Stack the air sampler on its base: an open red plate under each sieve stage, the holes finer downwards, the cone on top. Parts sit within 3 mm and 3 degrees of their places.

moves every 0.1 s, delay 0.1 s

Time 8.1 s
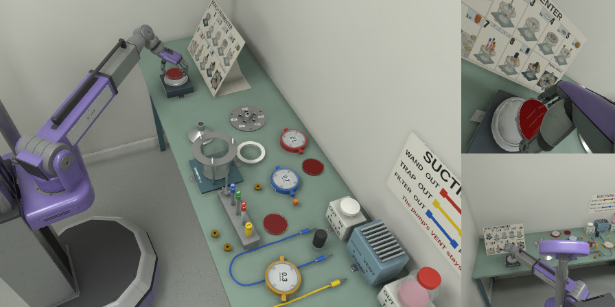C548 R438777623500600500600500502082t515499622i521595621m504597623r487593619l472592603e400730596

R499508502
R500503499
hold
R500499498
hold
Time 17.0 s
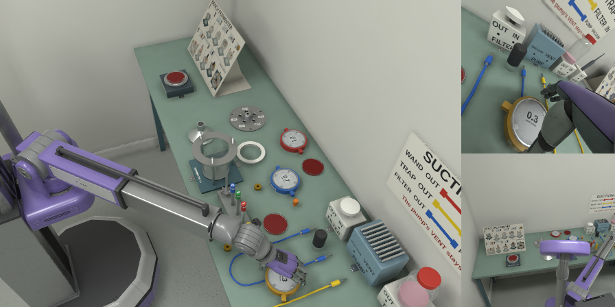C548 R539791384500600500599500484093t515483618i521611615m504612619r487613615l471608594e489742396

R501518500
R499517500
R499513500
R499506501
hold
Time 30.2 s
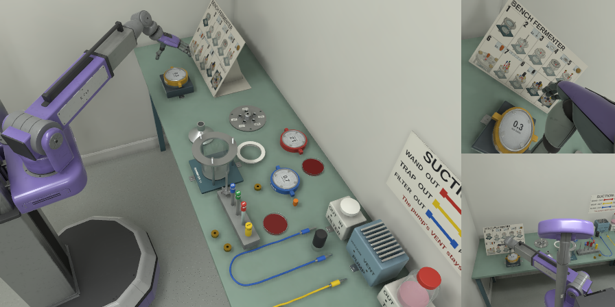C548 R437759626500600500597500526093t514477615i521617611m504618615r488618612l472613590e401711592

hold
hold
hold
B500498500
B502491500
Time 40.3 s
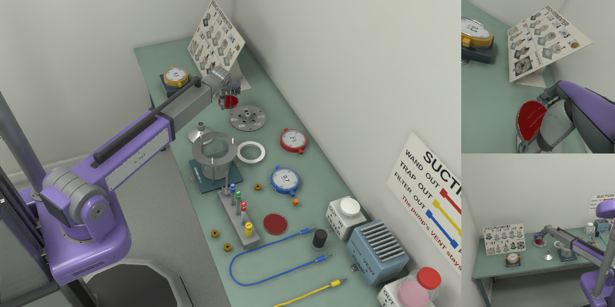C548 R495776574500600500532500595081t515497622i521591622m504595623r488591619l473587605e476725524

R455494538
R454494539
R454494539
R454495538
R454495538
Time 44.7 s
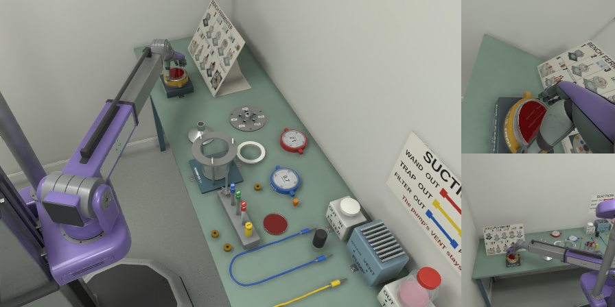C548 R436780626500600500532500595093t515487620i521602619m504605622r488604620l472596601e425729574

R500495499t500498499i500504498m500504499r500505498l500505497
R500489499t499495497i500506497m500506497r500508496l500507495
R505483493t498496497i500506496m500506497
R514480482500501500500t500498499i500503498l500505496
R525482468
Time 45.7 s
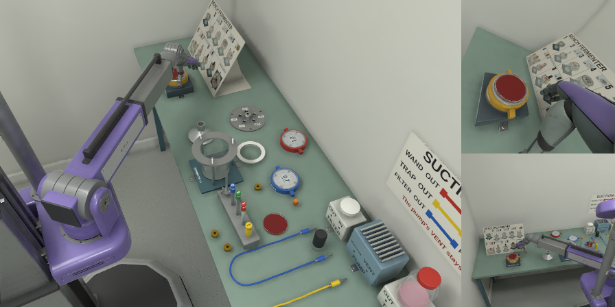C548 R453772604500600500534500594093t515483618i521611615m504612619r488612615l472608594e438722555

R538500451500501500500
R539500451
R539500452
R539500451
R539501451499501500500
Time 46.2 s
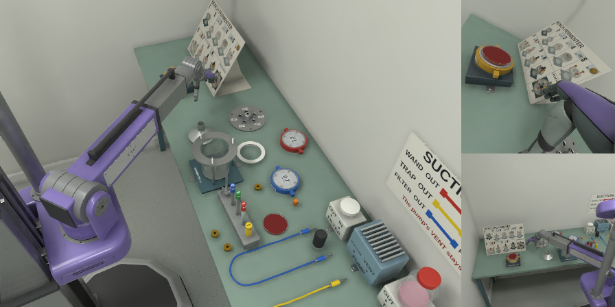C548 R472773581500600501535499594093t515483618i521611615m504612619r488612615l472608594e453723533

R538501452
R539501451
R539500451500501500500
R539500451
R539501451
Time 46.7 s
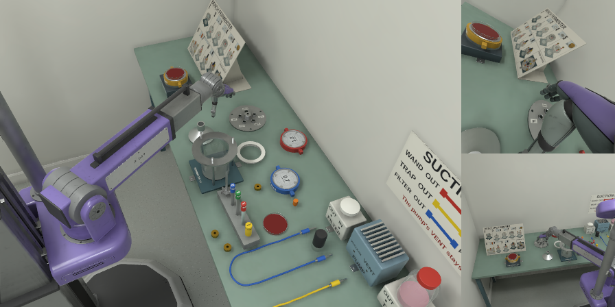C548 R491774557500600500536500593093t515483618i521611615m504612619r488612615l472608594e468723512

R539501451
R539501451
R538501452
R539501451500501499500
R539501451
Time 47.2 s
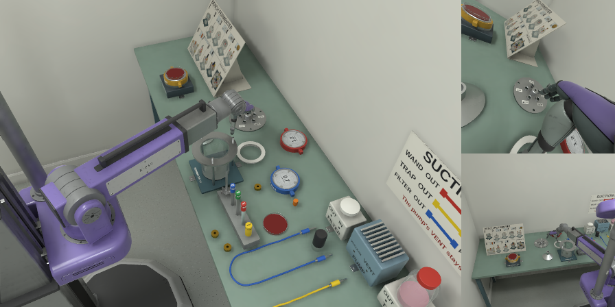C548 R510775533500600501536500593093t515483618i521611615m504612619r488612615l472608594e483724491

R539502451
R538504452499501500500
R538505452
R538507451
R537509451500501500500
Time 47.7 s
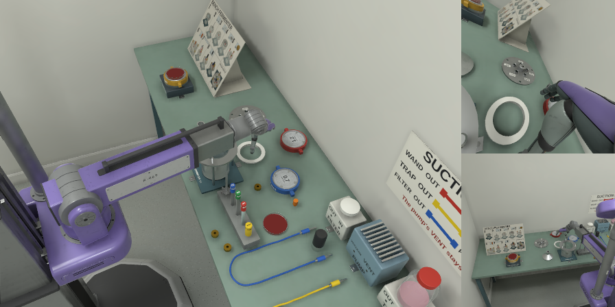C548 R528777510500600500537500593093t515483618i521611615m504612619r488613615l472608594e498726472

R536511451
R536513451
R534516454499501499500
R530520459499502499500
R522520469
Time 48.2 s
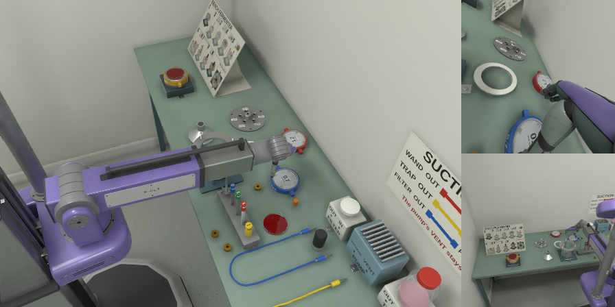C548 R546784487500600501539500592093t515483618i521611615m504612619r488613615l472608594e513731453

R512518482
R504512493500501500500
R500506498
hold
hold
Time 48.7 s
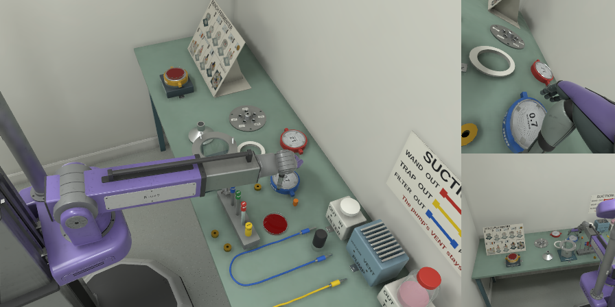C548 R550791480500600501541500591093t515483618i521611615m504612619r488613615l472608594e519737446

hold
hold
hold
R499499500
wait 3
R499505499
R499510499
R499516499
R499518499
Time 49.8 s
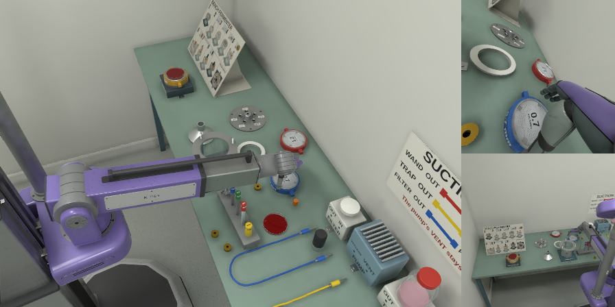C548 R550792480500600500541500591093t515483618i521611615m504612619r488613615l472608594e518739446

R499517499
R500512500
R500507500
hold
Ri500499500
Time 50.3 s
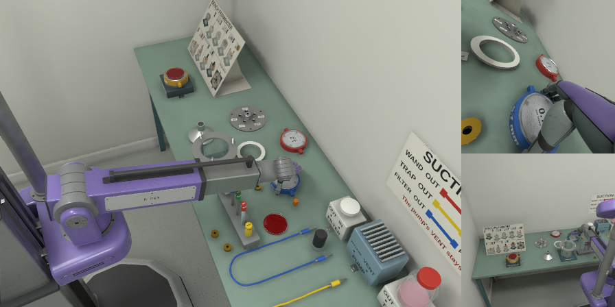C548 R550800480500600501541500591093t515483618i522611615m504612619r488613615l472608594e518745446

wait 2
Rt500504502i500498501m500496502r500496502l500493505
Rt500508504i500499501m500493504r500493504l500492505
Rt500511503i500499500m500490503r500490504
R499499499t500504501i500498501m500500499r500495502l500499501
Rt500507501i499495502m500499500r500499500
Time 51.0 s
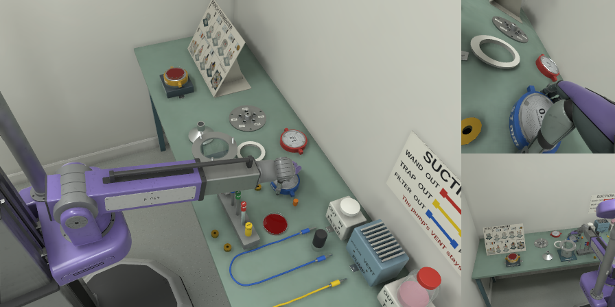C548 R550800480500600500541500591093t515485620i522610615m504609621r487608618l472600599e518745446

Rt499515503i499492503m500497500r501501500
Rt499520503i499491503m500494501r501500500
Rr501498501
Rt499519503i500488504m501491502r501495502l500499501
Rt498518503
hold
Ri499489503m501492502
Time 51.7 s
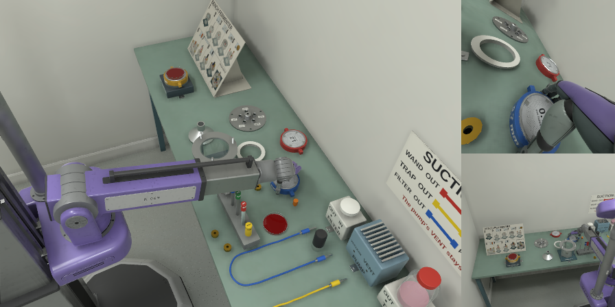C548 R550800480500600500541500591093t516487620i522608616m504609620r487608618l472600599e518745446

hold
R500499499
R500493499
R499485501499499500500
R493474510500497500500
R486465521500496500500
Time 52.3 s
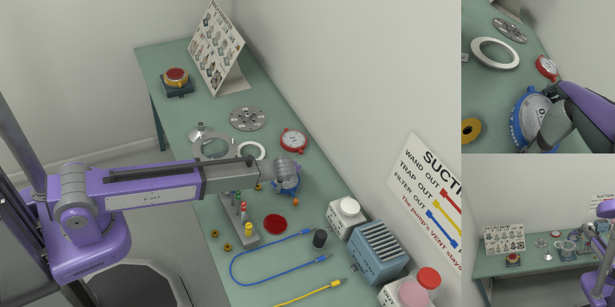C548 R550797480500600500540500592093t515487621i522608616m504608621r488608618l472600599e518743446

R478464533500495500500
R473467541500495500500
R468472546500495500500
R466476547501496500500
R464481547501497500500
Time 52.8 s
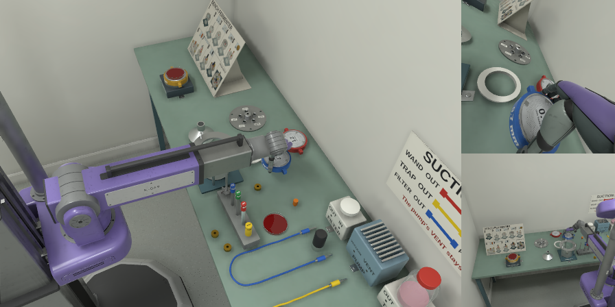C548 R540782497500600499533500594093t515487621i522608616m504608621r488608618l472600599e511730460

R464483547501498500500t499520503i498491503
R462486548500498500500
R462489547
R461492546501499500500
R460493547
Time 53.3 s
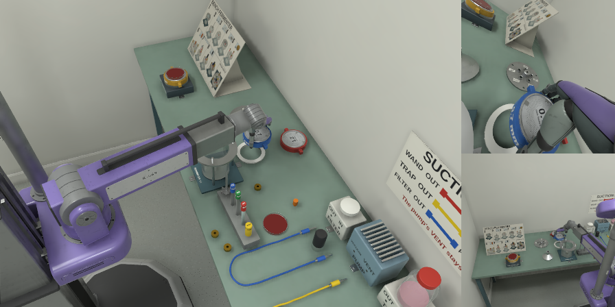C548 R522775520500600499529501596093t515487621i522608616m504609621r488608618l472600599e497724479

R460494546
R460495546
R460496546
R460496546
R460495546
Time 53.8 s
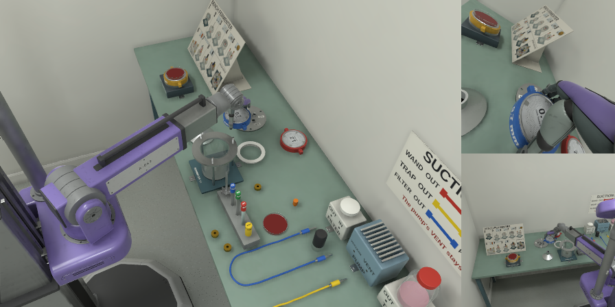C548 R503773544500600500529500596093t515487621i522608616m504609621r488608618l472600599e481723499

R460495546500501500500
R460495546
R459496546501502500500
R460496546
R460496545501501501500
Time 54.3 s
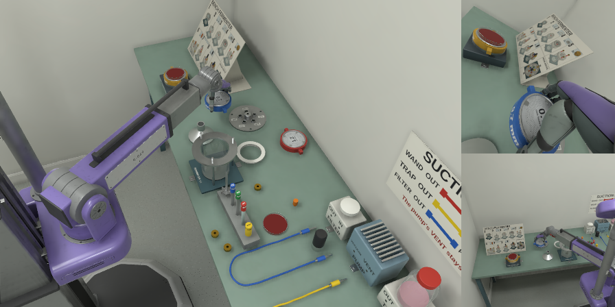C548 R484772568501600499531501595093t515487621i522608616m504609621r488608618l472600599e465722519

R460496546501501501500
R460496546501502500500
R460496546
R460496546500502500500
R460497546
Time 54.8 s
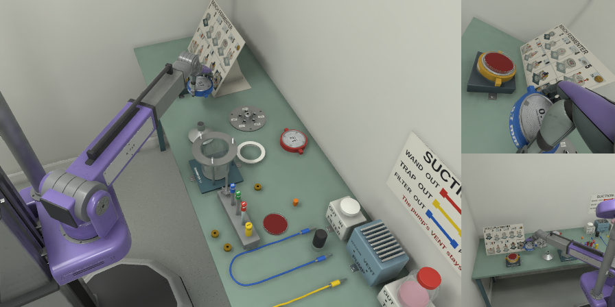C548 R465771591500600500533500594093t515487621i522608616m504609621r488608618l472600599e449721540

R459497547501501500500
R460498546501501500500
R460498546501502500500
R463500542
R467503537501502500500
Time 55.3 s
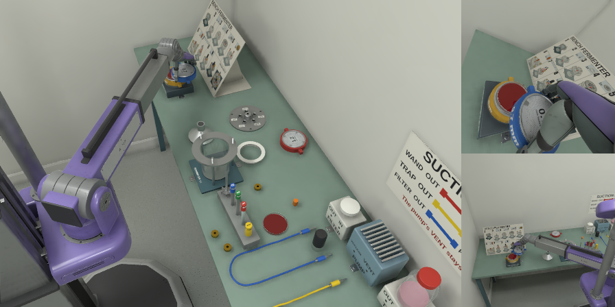C548 R446771614500600499536500593093t515487621i522608616m504609621r488608618l472600599e432721563

R477507525
R488509513
R496506503
Rt499519502m500492502
hold
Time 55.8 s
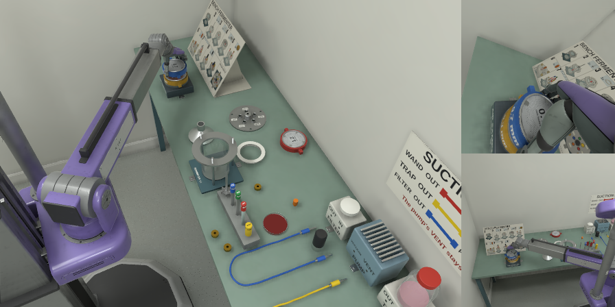C548 R436775626500600500538500593093t515487621i522608616m504609621r488608618l472600599e424724574

hold
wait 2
R501498498
Rt498518502i499489503r502495502
hold
hold
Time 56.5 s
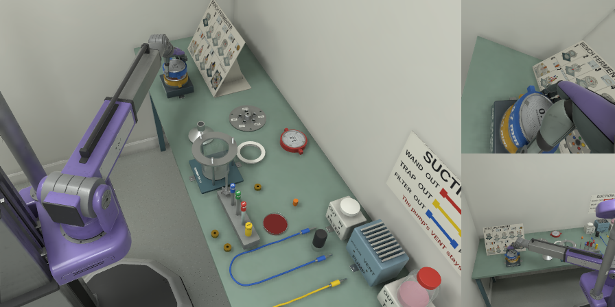C548 R436775626500600500538500593093t516488621i522608616m504609621r488608618l472600599e424724573

R500503499t497518502r501493502
R500507499
R500510499
R500510499r502496501
R500508499
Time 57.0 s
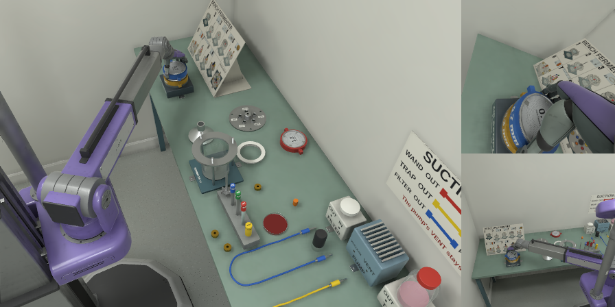C548 R436778626500600500538500593093t516488621i522608616m504609621r487607618l472600599e424726573

R499507499
R499505499
R500503499
hold
hold
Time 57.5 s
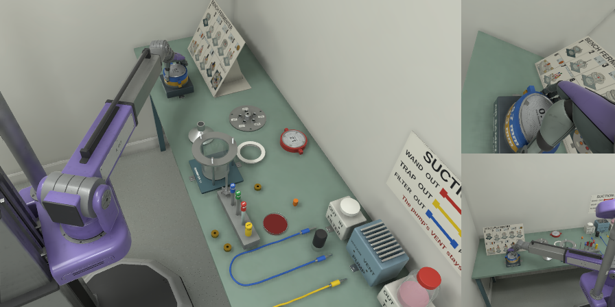C548 R436781626500600500538500593093t515488621i522608616m504609621r488608618l472600599e424730573

hold
Rt498509502i499495502m501496501r500498501
Rt501500500i501500500m500499500r500499500
R500498499t500499500i500501500m500501500r500501500
Rt500500499i500501499m500501499r500501499l500501499
Rt499500499m500501499r500501499
Rt499499499i500501499m500501499r500502499l500502499
Rt499495497i500505496m500505496r500505497l500504497
R500498499t500490494i499508494m500507495r500507496l501507495
Rt500492496i499507496r500506496l500510492
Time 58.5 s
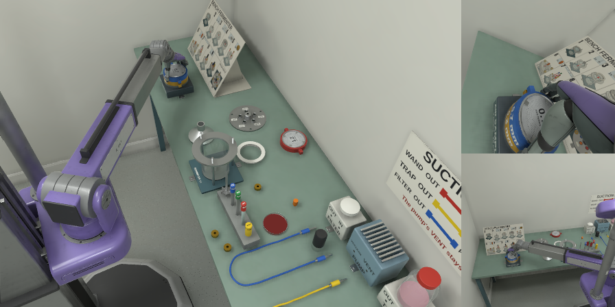C548 R436781626500600500538500593093t515483618i522613613m504613618r488613616l472603597e424730573

Ri499503499r500505497
Ri500499501
R500495499t500504502i500497502m500496503r500494503l500496503
R500489499t500508504i500494504m500492505r500493504l500494505
R504481494500499500500t500511506i500491506m500489507l500495504
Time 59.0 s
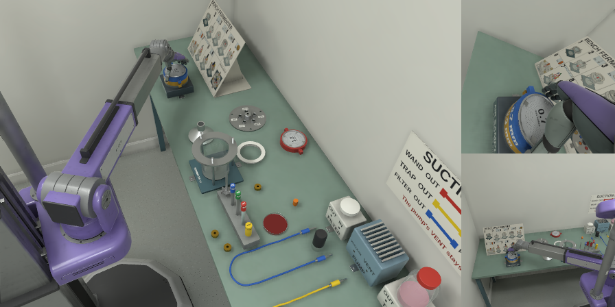C548 R436780626500600500538500593093t515478616i521616612m504616616r488615614l472610592e424729573

R511475484500497500500t500509505m500495503r500496503l500495503
R522475472500495500500i500493504m500495503r500496503l500496503
R531481461500494500500t500499500i500497501m500499500r500495503
R537490454500494500500t501500498i500494502m500496501
R538494451500494500500t500499499i500498501m500499501
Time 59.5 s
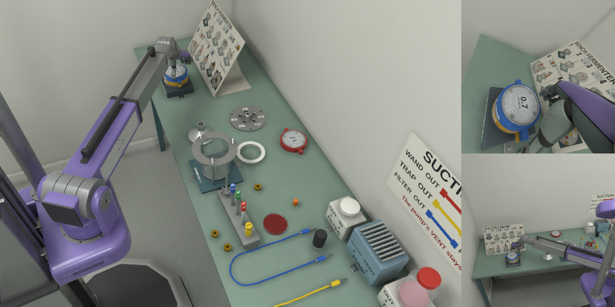C548 R445771614500600500531500595093t515488622i521606618m504607622r488608619l472603597e431721564

R538497451500494500500t500505501i500498501m500499501
R538499451499494500500t500512503i500497501m500498500
R538501451499494500500t501519503i500492502m500495500
R538501450499494500500t500497500i500502500m500501500
R537502450500494500500
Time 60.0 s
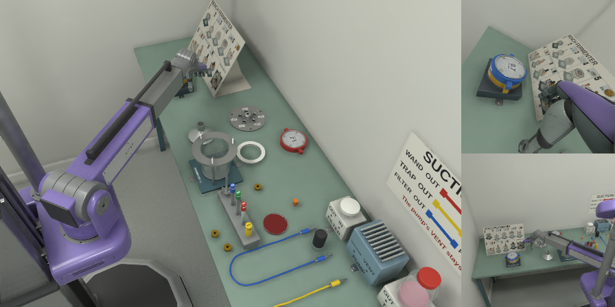C548 R464771590500600500521500598085t515501624i521599620m504603622r488606619l472603598e449720541

R537502450500494500500
R537503450500494500500
R537503450499494500500
R537503449499494500500
R537503450499494500500
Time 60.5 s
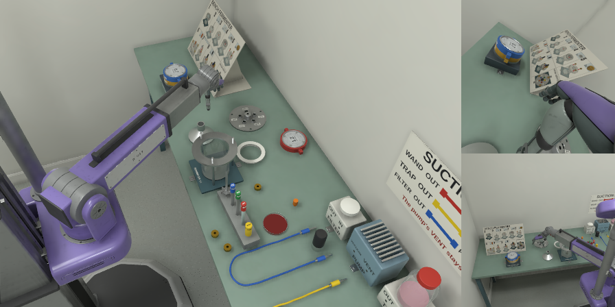C548 R481772566500600500511500599093t515489622i521605619m504606623r488606619l472603598e466722519

R536503450500494500500
R536503450500495500500
R536502449500495500500
R535502449499496500500
R534503448499497500500
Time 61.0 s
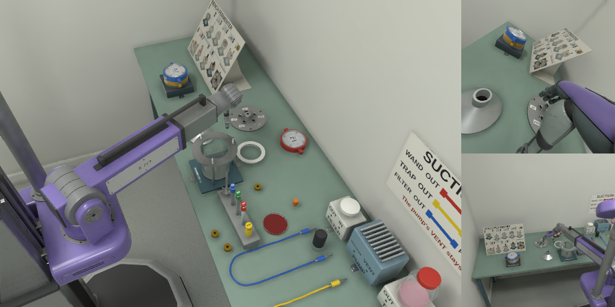C548 R499774541500600501501499600093t515489622i521605619m504606623r488606619l472603598e482724498

R532503447499497500500
R530503446
R528503444
R525503443
R522503442
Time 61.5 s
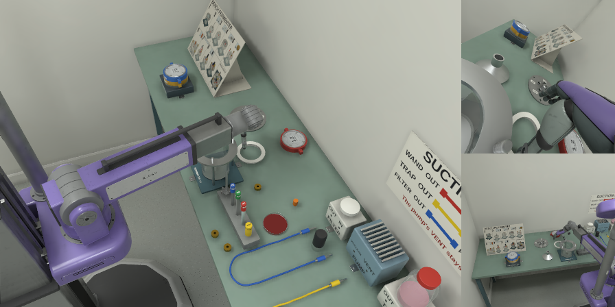C548 R514776515500600501498499600093t515489622i521605619m504606623r488606619l472603598e496725476

R520503441499502500500
R519503441499503500500
R518503440499504500500
R517503441500504500500
R517503440499505500500
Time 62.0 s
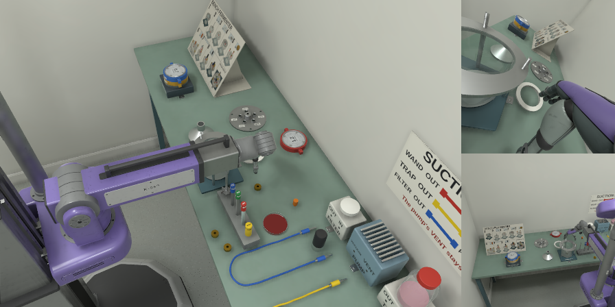C548 R523778487500600500502500600093t515489622i521605619m504606623r488606619l472603598e503727452

R517503440499505500500
R516504441499506500500
R516506441499506499500
R515508441499506499500
R515511441499506500500
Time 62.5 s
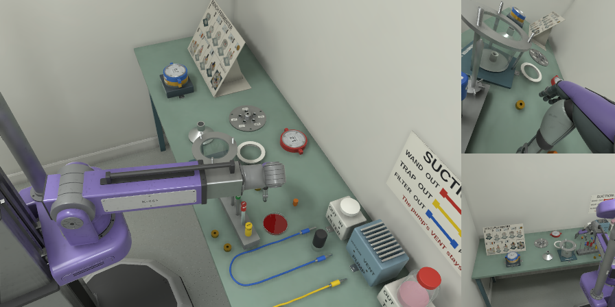C548 R531780458500600501511499599093t515489622i521605619m504606623r488606619l472603598e507729428

R514515444499507500500
R512520451499508500500
R508521464499507500500
R504519480499505500500
R501513493
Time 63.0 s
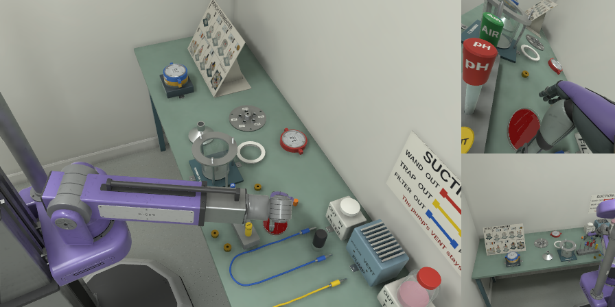C548 R537789434500600500523500597093t515489622i521605619m504606623r488606619l472603598e509735408

R500506499
R500501500500500500500
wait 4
R499500500
hold
R499500501
R499500500
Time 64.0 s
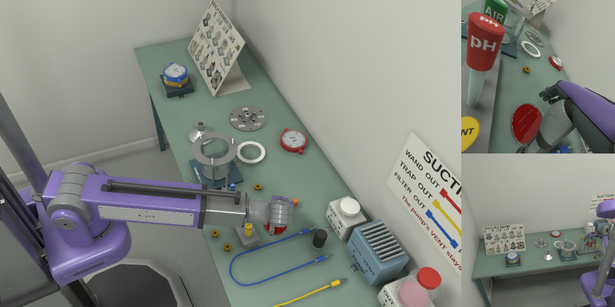C548 R537792434500600500524500597093t515489622i521605619m504606623r488606619l472603598e509738406

hold
hold
R499504500
R500509500
R500513500
R500513500
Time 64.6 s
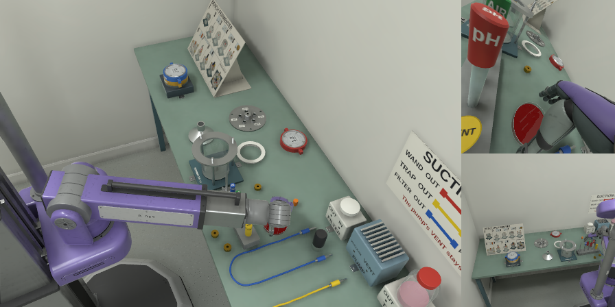C548 R537794434500600500524500597093t515489622i521605619m504606623r488606619l472603598e509740407

R499512500
R499508500
R500504499
hold
hold
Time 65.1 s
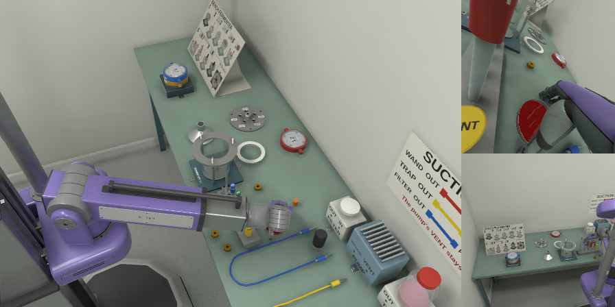C548 R537799434500600500524500597093t515489622i521605619m504606623r488606619l472603598e509744407

hold
Rt500503500i500497501m500497500r500497500l500498501
Rt500506500i500494502m500494500r500494500l500496502
Rt500509500i500492503m500491500r500491500l500494504
Rt500510500i500491502m500489500r500490500l500494503
Rt500504500i500493502m500494500r500495500
Rt500499500i500497501m500499500r500495500l500499501
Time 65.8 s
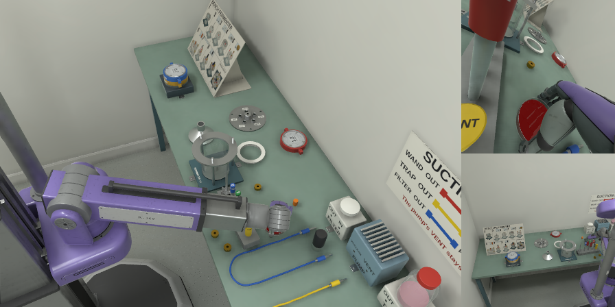C548 R537799434500600500524500597084t515498622i521596621m504597623r488596619l472596601e509744406

Rt500504501i500502500m500499501r500498500l500498501
Rt500511501i499500500m500498501
Rt501515501i500497501m500496501l501497501
hold
Rt500511500i500495501m501494500r500497500
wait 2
R499493500t499512500m500495500
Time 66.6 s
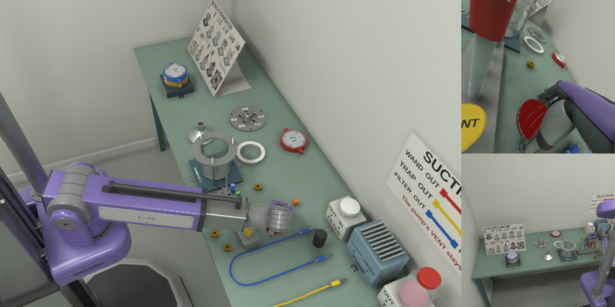C548 R537799434500600500524500597082t515499622i521596621m504597623r488593619l472592603e509744406

R499484502500499500500
R499471509500496500500
R498463519500492500500
R495462534500491500500
R493467546500491500500
